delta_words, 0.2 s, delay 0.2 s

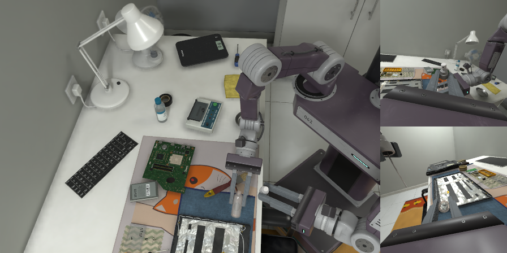R 65 1024 424, -22 37 -90, -97 0 24, 28. L 135 885 391, -82 18 54, 55 0 84, 25. Camera 1109, -7 82 57, 100 8 0

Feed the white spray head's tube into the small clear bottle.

R right 0 close 6 L right 3 near 2 tipaway 0 close 10
